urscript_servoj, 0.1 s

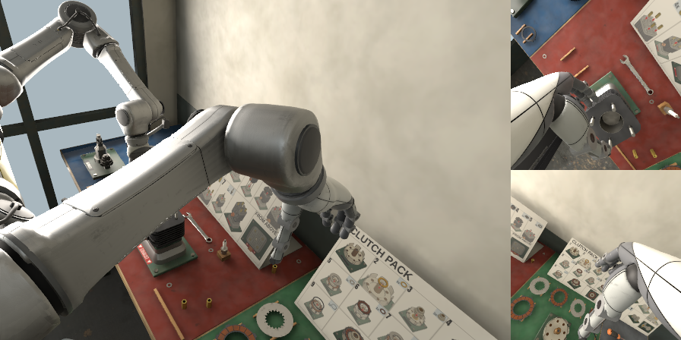R joints 47 126 -29 118 113 -61 24, 473 -512 1374, 0 0 -100, 100 0 0, 104, tips 9 -10 133, 25 112 135, 7 113 135, -11 113 131. L joints 101 58 -113 118 -77 41 -23, 462 63 1060, -2 -80 -60, 0 -60 80, 77, tips 11 -4 134, 25 -98 135, 7 -97 135, -11 -98 132. Torso joints 823. Base. Camera 155 -748 1757, 53 62 -58, 80 -59 11
servoj([0.8247, 2.1969, -0.5053, 2.0660, 1.9709, -1.0566, 0.4204]) # right
rq_move(0) # right
set_thumb([0.009, -0.010, 0.133]) # right
set_index([0.025, 0.112, 0.135]) # right
set_middle([0.007, 0.113, 0.135]) # right
set_ring([-0.011, 0.113, 0.131]) # right
servoj([1.7626, 1.0192, -1.9788, 2.0604, -1.3360, 0.7105, -0.4072]) # left
rq_move(65) # left
set_thumb([0.011, -0.004, 0.134]) # left
set_index([0.025, -0.098, 0.135]) # left
set_middle([0.007, -0.097, 0.135]) # left
set_ring([-0.011, -0.098, 0.132]) # left
set_torso([0.823])
set_base([0.000, 0.000, 0.0000])

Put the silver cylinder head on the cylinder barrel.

servoj([0.8240, 2.1957, -0.5041, 2.0656, 1.9699, -1.0575, 0.4212]) # right
servoj([1.7621, 1.0202, -1.9781, 2.0590, -1.3339, 0.7116, -0.4102]) # left
rq_move(74) # left
set_thumb([0.009, 0.005, 0.134]) # left
set_index([0.019, -0.108, 0.135]) # left
set_middle([0.005, -0.060, 0.114]) # left
set_ring([-0.012, -0.062, 0.119]) # left
set_base([0.000, 0.000, -0.0002])
